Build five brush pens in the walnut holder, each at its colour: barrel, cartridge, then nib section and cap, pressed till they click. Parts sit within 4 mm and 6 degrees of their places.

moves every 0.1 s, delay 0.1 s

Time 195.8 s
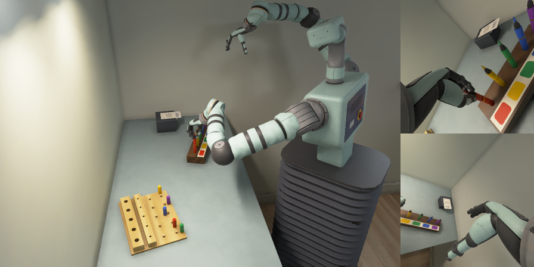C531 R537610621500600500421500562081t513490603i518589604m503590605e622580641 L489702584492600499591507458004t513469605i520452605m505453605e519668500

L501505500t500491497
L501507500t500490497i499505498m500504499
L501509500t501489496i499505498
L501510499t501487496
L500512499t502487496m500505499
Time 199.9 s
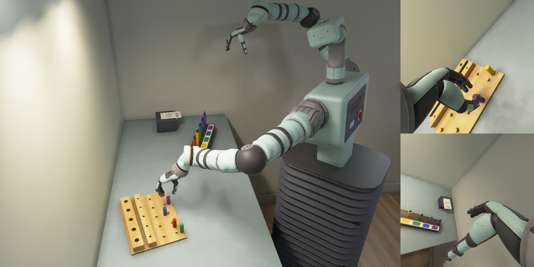C531 R537610621500600500421500562081t513490603i518589604m503590605e622580641 L464718502500600501599500511028t513481604i520441605m505441605e538645456

L501499499
hold
hold
hold
L501504500t500495500i500503500m501505500
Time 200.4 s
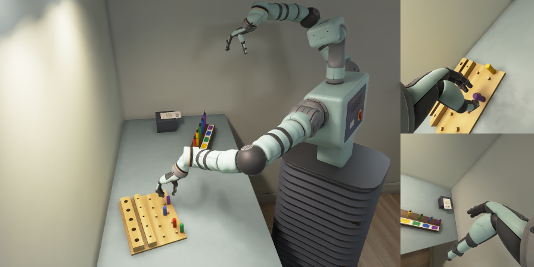C531 R537610621500600500421500562081t513490603i518589604m503590605e622580641 L464718501500600500599500511028t513481604i520441605m505441605e538646456

L501511500
L501510500i500503500m500505500
L502506500t500496500i500503500m500505500
L502502500i500503500m500505500
Lt500496500i500503500m500505500
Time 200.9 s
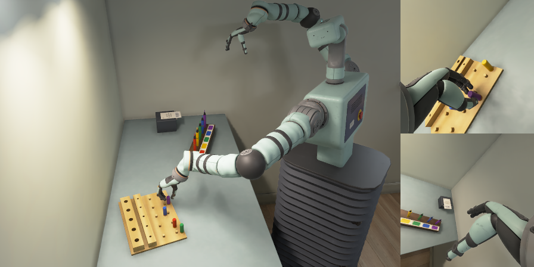C531 R537610621500600500421500562081t513490603i518589604m503590605e622580641 L464723501500600500599500511017t513476604i520445605m506448605e538650456

Lt500496500i500503501m500505500
Lt500496500i500503501m500505500
Lt500501500i500505500m500501500
Li500506500
Li500506500m500499499
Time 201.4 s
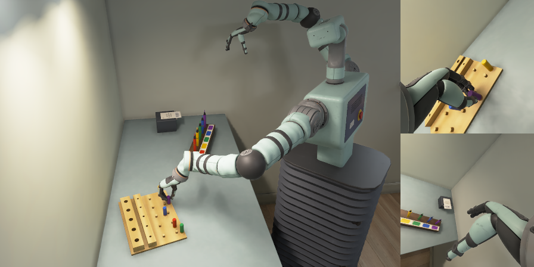C531 R537610621500600500421500562081t513490603i518589604m503590605e622580641 L464723501500600500599500511011t513474605i520450606m506452606e538650456

L501496500t500495499i500501499m500503499
L501487500t500490497i499501498m499505498
L502478503i499501498
L504476515500502500500t501493498m500503499
L505479528500504500500t501496499m500502499
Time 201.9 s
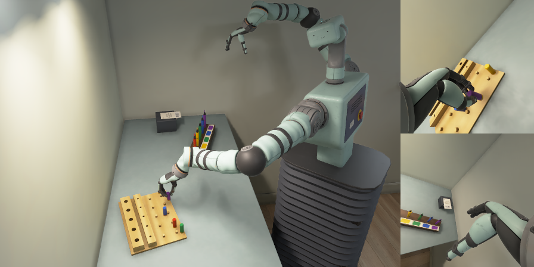C531 R537610621500600500421500562081t513490603i518589604m503590605e622580641 L464717502500600500599500511008t513472604i520450605m505453605e538646456

L506482539500506500500i499504499
L507483547501507500500
L508484551501507500500t500495499
L508485551500508500500t500494499
L508485551500508500500m500503499
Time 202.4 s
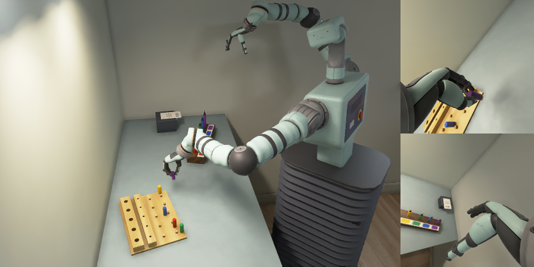C531 R537610621500600500421500562081t513490603i518589604m503590605e622580641 L467709523500600500600500500008t513473604i520451605m505453605e532651462

L509485550500507500500t500493498
L509486551501507500500
L509487551501507501500
L509487550500508501500i499504499
L509487550500508500500
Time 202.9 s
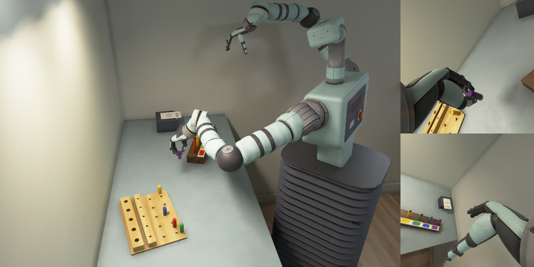C531 R537610621500600500421500562081t513490603i518589604m503590605e622580641 L473702554500600500599500485008t513472604i520451605m505454605e523660478

L510487551501507500500
L510487551501507500500
L510487550500507500500
L511488550500507500500
L511488550501507500500
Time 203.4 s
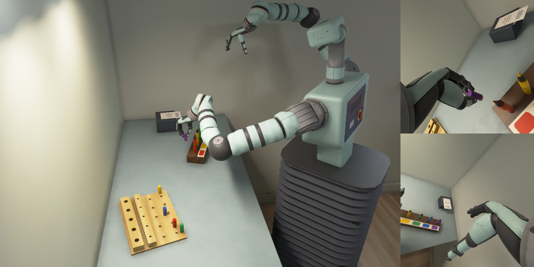C531 R537610621500600500421500562081t513490603i518589604m503590605e622580641 L478696582500600499596500471008t513472604i520451605m505454605e517664501

L511488550501508501500t501494499
L512488551500508501500
L512489550500507500500
L513489550501507500500t500493498
L514490550501507501500
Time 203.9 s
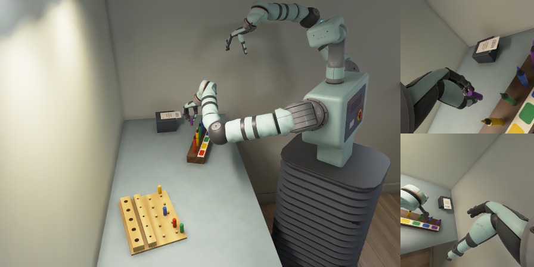C531 R537610621500600500421500562081t513490603i518589604m503590605e622580641 L484691610500600499591499458008t513473605i520451605m505454605e517663525

L514490550501507501500
L516490549501508500500
L518492548501508500500
L520494545501507501500
L520497533501505501500
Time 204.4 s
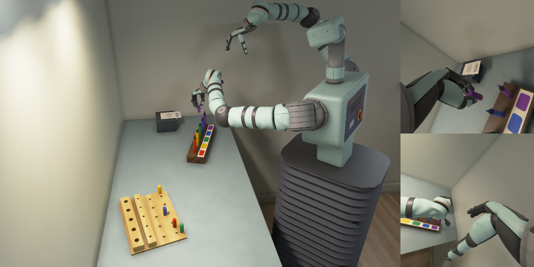C531 R537610621500600500421500562081t513490603i518589604m503590605e622580641 L494687637500600499584499446008t513472605i520451605m505454605e523658550

L519500520501504500500
L512500509t500495499
L505499502t500496499i500503499m500502499
L503499500
hold
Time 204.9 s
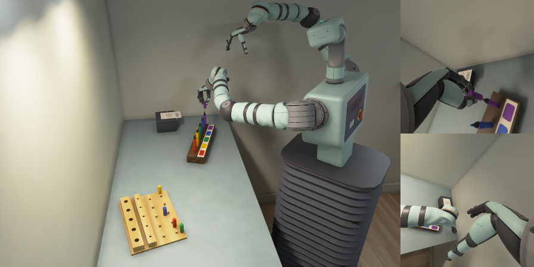C531 R538610621500600500421500562081t513490603i518589604m503590605e622580641 L500687646500600500581500442008t513473605i520451605m505454605e529656558

hold
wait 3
L501499498
L501499497
hold
hold
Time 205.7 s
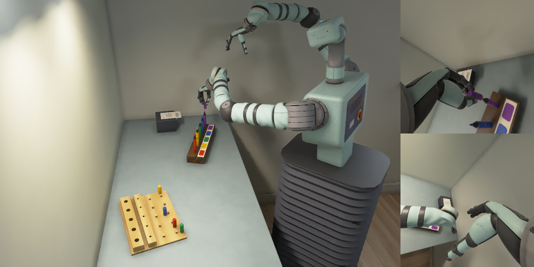C531 R538610621500600500421500562081t513490603i518589604m503590605e622580641 L500687645500600500581500442008t513473605i520451605m505454605e528656558

hold
L499502498
L498507497
L499511498
L500514499
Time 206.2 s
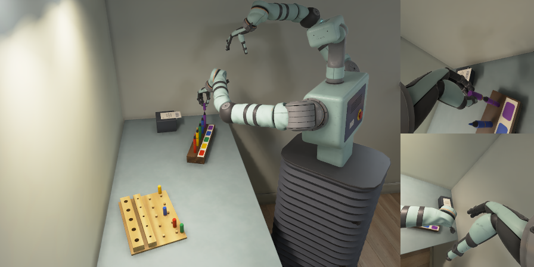C531 R538610621500600500421500562081t513490603i518589604m503590605e622580641 L500689645500600500581500442008t513473605i520451605m505454605e528657557

L502513500
L503510500
L502506500
L501502500
hold
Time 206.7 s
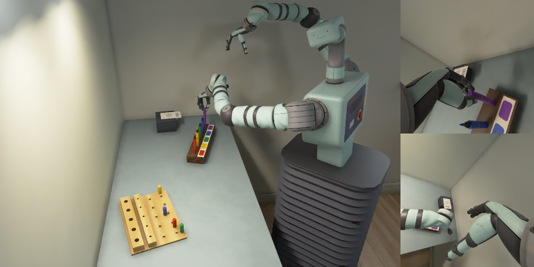C531 R538610621500600500421500562081t513490603i518589604m503590605e622580641 L500696645500600500581500442008t513473605i520451605m505454605e529660557

L502499499
hold
hold
L501498499m500501500
Lt500499500i500501500
L501497499t500501500i500499500m500499500
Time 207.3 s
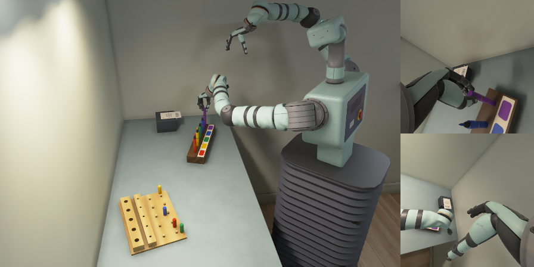C531 R538610621500600500421500562081t513490603i518589604m503590605e622580641 L500696645500600500581500442008t513473605i520451605m505454605e529661557

Lt500501500i500499500
L501497500t500502500i500498500m500498500
L501493500t500502500i500497500m500497500
L501475499t500505500i500494500m500493500e497486502
L501460499t500505500i500493500m500490500e495478503
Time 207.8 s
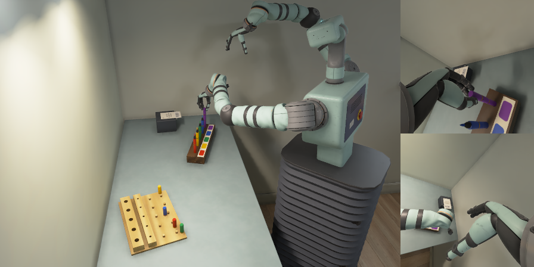C531 R537610621500600500421500562081t513490603i518589604m503590605e622580641 L500695645500600500581500442013t513475605i520449606m505451605e529660558

L502470499e498485504
L501488498
hold
hold
hold
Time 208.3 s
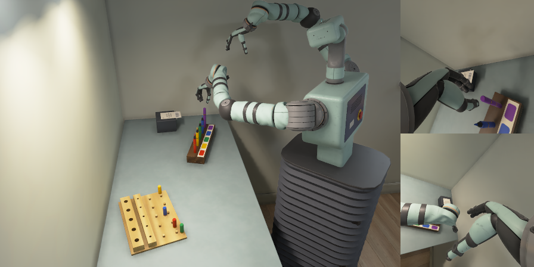C531 R538610621500600500421500562081t513490603i518589604m503590605e622580641 L500684645500600500581500442026t512480605i520442606m505442605e528654558

hold
L500499498
L495502491500499498500
L485507478502496495500e494512485
L473512461503492491500e490521473
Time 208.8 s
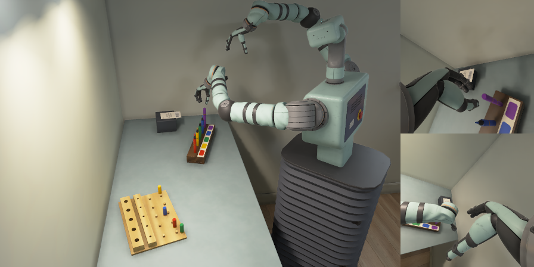C531 R538610621500600500421500562081t513490603i518589604m503590605e622580641 L498685642502600501582498443026t512480605i520442606m505441605e527655557

L461517442504488489500e488526460
L452519422505484489500e488531447
L446518401505481491500e492532435
L446515380503479493500e498530425
L452507363501478497500e505524418
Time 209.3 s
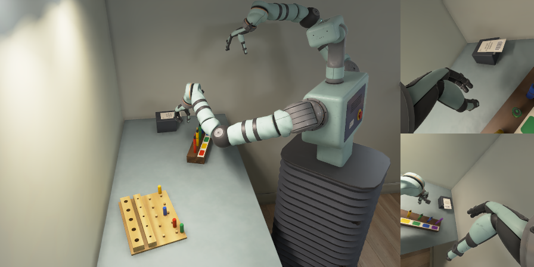C531 R537610621500600500421500562081t513490603i518589604m503590605e622580641 L472695602519597512593486467026t512480605i520442606m505441605e520670531

L464502356499478500500e514518417
L480497358497479501500e521511421
L493489366495482503500e526503427
L503480379492485505500e528495435
L511472396490488505500e527487444
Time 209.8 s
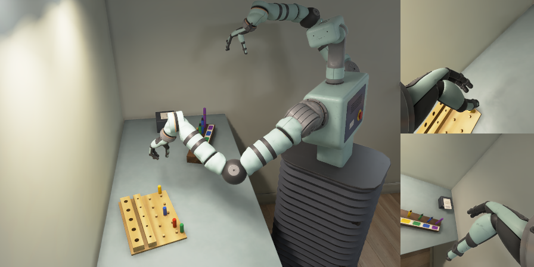C531 R537610621500600500421500562081t513490603i518589604m503590605e622580641 L456694527511598516599488504026t512480605i520442606m505441605e528679485

L515469415490490505500e524484455
L515470435491493505500e520484466
L514474454492496503500e515485475
L511480471494497502500e509488484
L506488486496498501500
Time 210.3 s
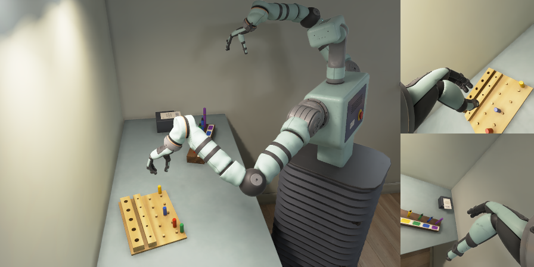C531 R538610621500600500421500562081t513490603i518589604m503590605e622580641 L461679488501600502598499519026t512480605i520442606m505441605e541671461

hold
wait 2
L502498500
hold
hold
L502498501
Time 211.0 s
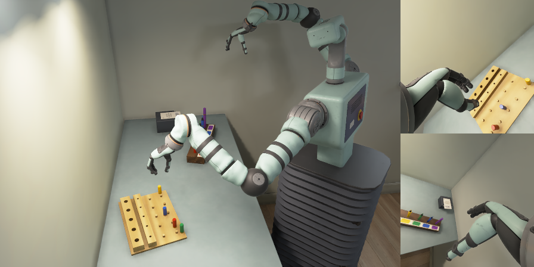C531 R537610621500600500421500562081t513490603i518589604m503590605e622580641 L462677486500600500598500520026t512480605i520442606m505441605e542669459

hold
L502498501
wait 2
L502506500i500499500m500499500
L502517500
L501530501
L501539501
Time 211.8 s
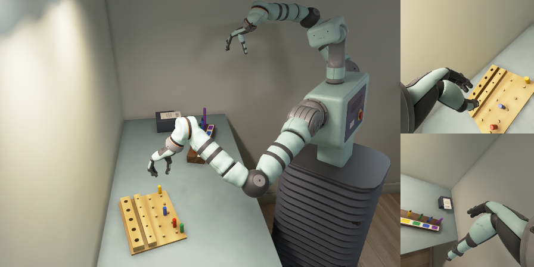C531 R537610621500600500421500562081t513490603i518589604m503590605e622580641 L462681486500600500598500520027t512480605i520441606m505441605e543672459

L502543500
L502543500500501501500
L502543500
L502542500
L502533500
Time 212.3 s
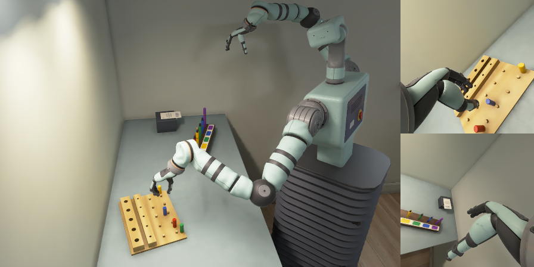C531 R537610621500600500421500562081t513490603i518589604m503590605e622580641 L462706486500600500598500519027t512480605i520441606m505441605e550684461

L501523500
L501512501
L502504500
L502500500
L501499500
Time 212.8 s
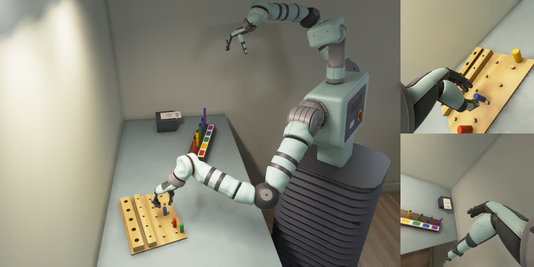C531 R537610621500600500421500562081t513490603i518589604m503590605e622580641 L462718486500600500598500519027t512480605i520441606m505441605e553688463

hold
hold
hold
L502505501t500493500i500506500m500505500
L502511501
L501510500t500494500i500506500m500505500
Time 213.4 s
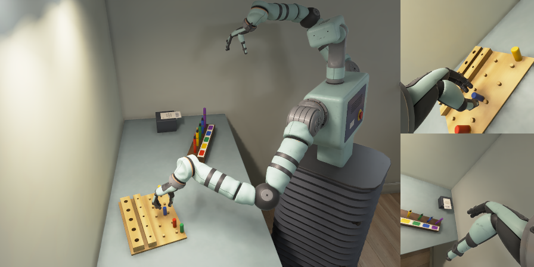C531 R537610621500600500421500562081t513490603i518589604m503590605e622580641 L462720486500600500598500520022t513477605i521444606m505443605e554689463

L501506500t500494500i500506500m500505500
Lt500494500i500506500m500505500
Lt500494500i499507500m500505500
Lt500498500i499504500m500506500
Lt501494498i499503499m500502499
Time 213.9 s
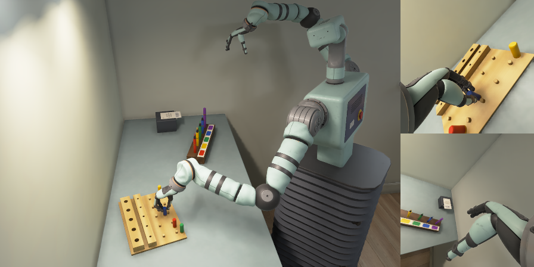C531 R537610621500600500421500562081t513490603i518589604m503590605e622580641 L462723486500600500598500519009t512471606i521451606m505449606e554690464

Lt501490496i499504498m500502498
L501499500i499503498
Lm500503498
L501496500t501493498i499504498
L501487500
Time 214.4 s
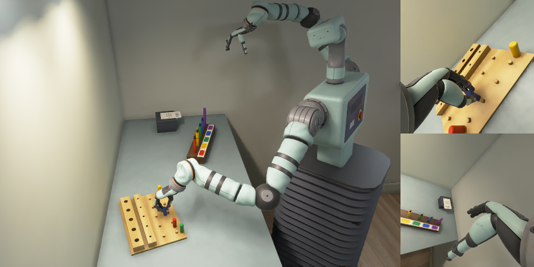C531 R537610621500600500421500562081t513490603i518589604m503590605e622580641 L462723486500600500598500519007t512470604i520451606m506449605e554690464

L502477503
L503476514500503500500
L505479528500506500500
L506482540500507500500
L507483547500508500500
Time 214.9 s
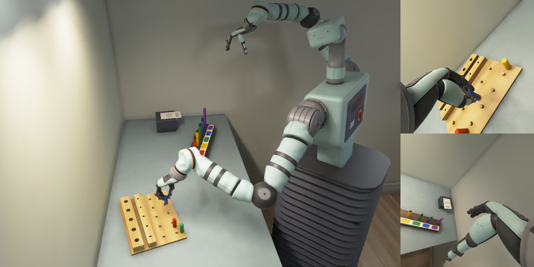C531 R537610621500600500421500562081t513490603i518589604m503590605e622580641 L464713495500600500599500514008t512470605i520451605m506449605e552688464

L508484550500509500500
L508485550501509500500
L508485551501509500500
L508485551500510500500e482503525
L508486550500510500500
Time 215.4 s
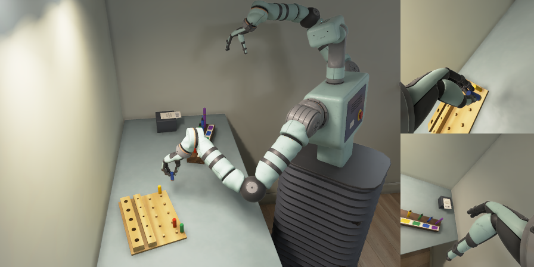C531 R537610621500600500421500562081t513490603i518589604m503590605e622580641 L468706522499600500600501497008t512470605i520451605m506449605e544689473

L508486550501509500500
L509487551501509500500
L509487551501509500500
L509487550500509500500
L510487550500509500500
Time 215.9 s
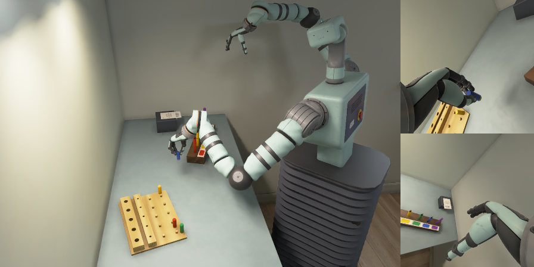C531 R537610621500600500421500562081t513490603i518589604m503590605e622580641 L473699550499600500598501480008t512470605i520451605m506449605e535689489

L510488550501509500500
L510487550501509500500
L510487550500509500500
L511488551501509500500
L512489551501510500500
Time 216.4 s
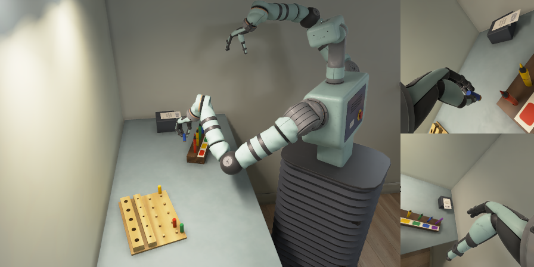C531 R537610621500600500421500562081t513490603i518589604m503590605e622580641 L478694578500600500593500463008t512470605i520451605m506449605e528686508

L512489550500510500500
L512489550501509500500
L513489550501509500500
L515490549500509500500
L516490549501509501500
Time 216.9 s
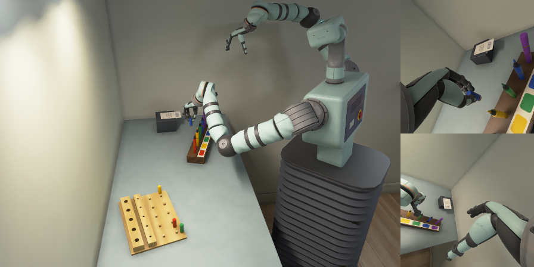C531 R537610621500600500421500562081t513490603i518589604m503590605e622580641 L485689606500600500585500447008t512470605i520451605m506449605e526680529

L518491549501509501500
L520493545501509500500
L520497533501508500500
L518500520501506500500
L513500509
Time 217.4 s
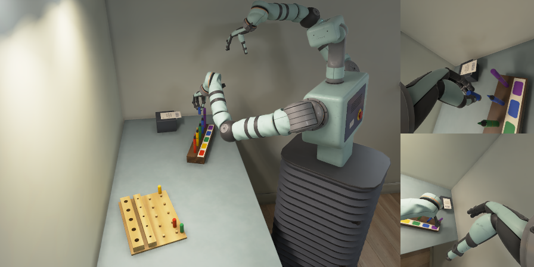C531 R538610621500600500421500562081t513490603i518589604m503590605e622579641 L495686628500600500575500434008t512470605i520451605m506449605e529673547

L506499502
L503499500
hold
hold
hold
hold
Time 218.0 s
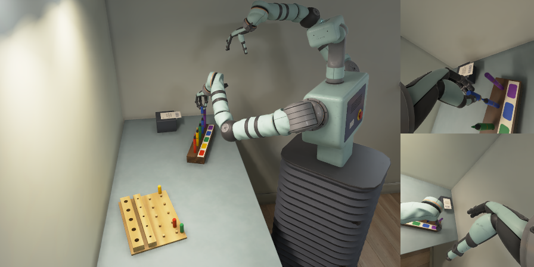C531 R537610621500600500421500562081t513490603i518589604m503590605e622580641 L498687630500600501575500433008t512470605i520451605m506449605e530674548

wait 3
L501502498
L501507498
L502512499
L502515499
L501514499
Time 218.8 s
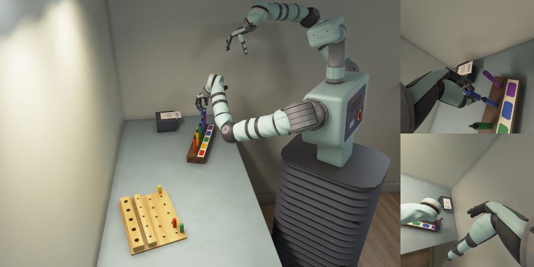C531 R538610621500600500421500562081t513490603i518589604m503590605e622580641 L498690630500600501575500433008t512470605i520451605m506449605e530676547

L501511500
L502506500
L502502500
hold
L501499499
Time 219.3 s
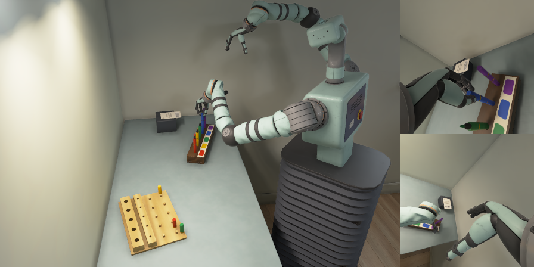C531 R537610621500600500421500562081t513490603i518589604m503590605e622580641 L498696630500600501575500433008t512470605i520451605m506449605e531678546

Lt502492498i500503500m499504499
hold
hold
Lt501495499i499503499m500503499
L501498500t500498499i499501499m500501499
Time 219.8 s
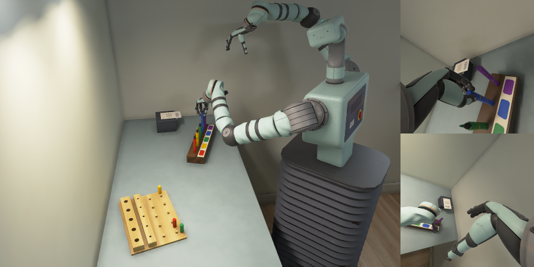C531 R538610621500600500421500562081t513490603i518589604m503590605e622580641 L498696630500600501575500433007t513469605i521451606m505449605e531678546

Lt499501500i500499500m500499500
L501497499t500501500i500498500m500498500
Lt500502500i500498500m500498500
L502496499t500502500i500497500m500497500
L502490500t500506500i500494500m500495500
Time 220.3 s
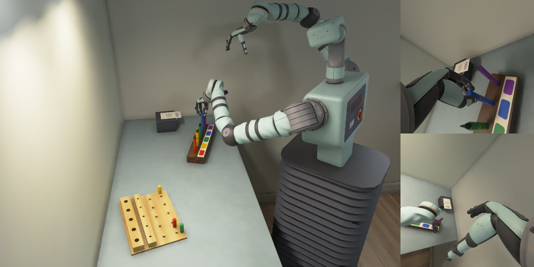C531 R537610621500600500421500562081t513490603i518589604m503590605e622580641 L498696630500600501575500433011t513471605i521449606m505448605e531678546

L501484498t500509500i500492500m500492500
L500480487500497500500m501495500
L499479474500493500500
L498485460499491500500
L497492449499490500500
